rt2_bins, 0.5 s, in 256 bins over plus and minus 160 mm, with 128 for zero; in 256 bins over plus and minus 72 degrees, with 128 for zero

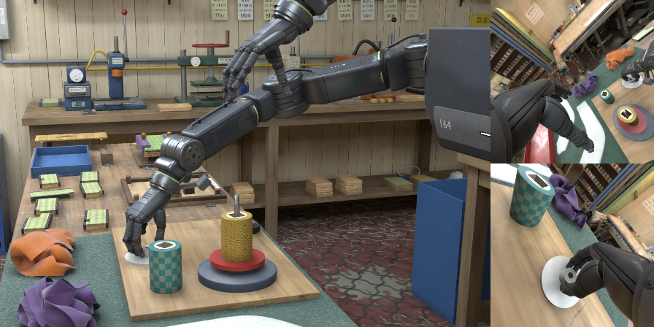R 673 -226 30, 1 0 -100, 92 40 0, 26, tips 13 20 105, 20 58 106, 5 59 105, -8 33 56, -17 33 50. L 522 -15 351, 0 0 -100, -100 0 0, 81, tips 13 10 103, 18 -89 104, 3 -90 105, -11 -90 102, -24 -88 86. Base. Camera 852 909 459, -31 -92 -22, -95 32 0

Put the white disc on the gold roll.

0 128 128 128 128 128 128 232 128 134 127 128 122 127 128 124 127 128 128 127 128 128 127 128 128 128 128 128 128 0 128 128 128 128 128 128 128 128 128 128 128 128 128 128 128 128 128 128
